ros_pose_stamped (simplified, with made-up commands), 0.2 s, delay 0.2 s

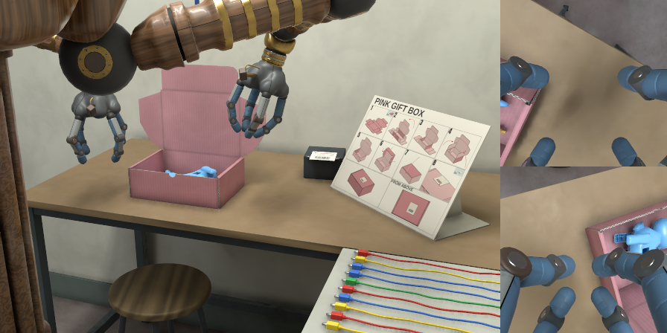R 631 -301 230, -12 32 -94, 87 49 5, 31, tips 0 -26 179, 25 0 179, 0 25 178, -26 0 178. L 562 110 147, 0 0 -100, -96 28 0, 99, tips 0 59 179, 60 0 179, 0 -60 179, -60 0 179. Base. Camera -758 -822 626, 89 33 -32, 34 -94 -1
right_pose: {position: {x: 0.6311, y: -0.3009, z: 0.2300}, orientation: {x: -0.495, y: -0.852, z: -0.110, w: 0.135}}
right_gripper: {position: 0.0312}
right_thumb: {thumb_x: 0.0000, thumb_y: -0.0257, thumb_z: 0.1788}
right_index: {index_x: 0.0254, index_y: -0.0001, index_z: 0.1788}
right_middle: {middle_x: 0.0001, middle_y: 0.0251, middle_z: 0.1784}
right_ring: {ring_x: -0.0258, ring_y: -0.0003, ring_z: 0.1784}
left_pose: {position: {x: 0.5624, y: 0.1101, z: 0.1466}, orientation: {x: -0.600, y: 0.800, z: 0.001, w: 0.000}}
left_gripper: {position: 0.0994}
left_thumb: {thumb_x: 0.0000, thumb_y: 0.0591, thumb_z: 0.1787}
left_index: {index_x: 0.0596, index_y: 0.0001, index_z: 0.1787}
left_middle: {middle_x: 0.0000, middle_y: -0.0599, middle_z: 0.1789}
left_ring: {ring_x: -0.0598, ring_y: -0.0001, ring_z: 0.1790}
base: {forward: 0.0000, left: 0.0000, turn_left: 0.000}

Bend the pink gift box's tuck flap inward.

right_pose: {position: {x: 0.6625, y: -0.3058, z: 0.2762}, orientation: {x: -0.586, y: -0.774, z: -0.127, w: 0.203}}
right_gripper: {position: 0.0315}
right_thumb: {thumb_x: 0.0000, thumb_y: -0.0250, thumb_z: 0.1786}
right_index: {index_x: 0.0261, index_y: -0.0001, index_z: 0.1783}
right_middle: {middle_x: 0.0001, middle_y: 0.0255, middle_z: 0.1785}
right_ring: {ring_x: -0.0261, ring_y: -0.0003, ring_z: 0.1786}
left_pose: {position: {x: 0.5707, y: 0.0883, z: 0.1471}, orientation: {x: -0.566, y: 0.824, z: -0.002, w: -0.001}}
left_gripper: {position: 0.0637}
left_thumb: {thumb_x: 0.0000, thumb_y: 0.0395, thumb_z: 0.1787}
left_index: {index_x: 0.0404, index_y: 0.0000, index_z: 0.1787}
left_middle: {middle_x: 0.0000, middle_y: -0.0407, middle_z: 0.1789}
left_ring: {ring_x: -0.0406, ring_y: 0.0000, ring_z: 0.1790}
base: {forward: 0.0000, left: 0.0001, turn_left: 0.000}
